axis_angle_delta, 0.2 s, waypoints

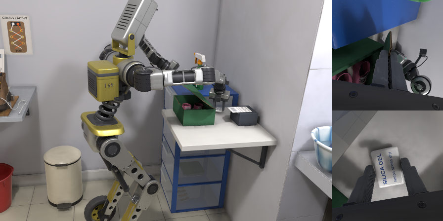R 618 -93 29, 27 21 -94, 61 -79 0, 41. L 454 71 178, 75 -33 -57, 51 -27 82, 2. Base. Camera -587 -1498 722, 48 80 -37, 87 -49 5

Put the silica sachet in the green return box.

right position: -0.7 -0.5 4.2; gripper: 3.6
left position: 0.0 0.0 0.0; rotation: -0.14 -0.86 -0.49 0.3; gripper: 0.0
base: 0.0 0.0 0.0
